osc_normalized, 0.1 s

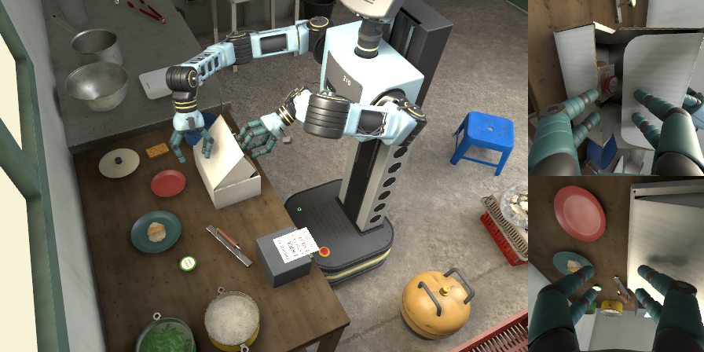R 594 -3 148, 10 40 -91, -99 3 -10, 56, tips 19 -36 131, 19 36 131, -19 36 131, -19 -36 131. L 427 2 119, 85 2 -53, 53 1 85, 46, tips 18 31 131, 19 -31 131, -19 -31 131, -19 31 131. Base. Camera 722 821 1012, -25 -59 -77, -92 39 0

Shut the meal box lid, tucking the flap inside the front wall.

[-0.045, 0.003, 0.038, 0.000, 0.000, 0.000, 0.00, 0.000, 0.000, 0.000, 0.000, 0.000, 0.000, 0.000, 0.000, 0.000, 0.000, 0.000, 0.000, 0.000, 0.000, 0.000, 0.000, 0.000, 0.000, 0.17, 0.000, 0.000, 0.000, 0.000, 0.000, 0.000, 0.000, 0.000, 0.000, 0.000, 0.000, 0.000, 0.000, 0.000, 0.000]
